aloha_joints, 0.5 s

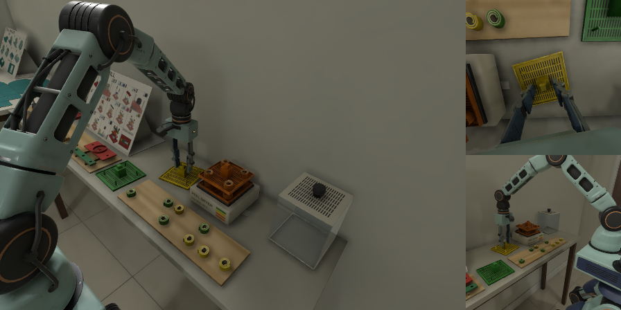R joints -23 43 -1 86 1 51 9, 555 212 852, 0 0 -100, -22 98 0, 44. Torso joints 313. Base. Camera 43 -376 1401, 69 49 -54, 62 -78 8
[-0.396, 0.758, -0.020, 1.494, 0.019, 0.887, 0.152, 0.32, 0.313, 0.000, 0.000, 0.000]

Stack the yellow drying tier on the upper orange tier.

[-0.396, 0.781, -0.019, 1.500, 0.019, 0.855, 0.152, 0.32, 0.313, 0.000, 0.000, 0.000]
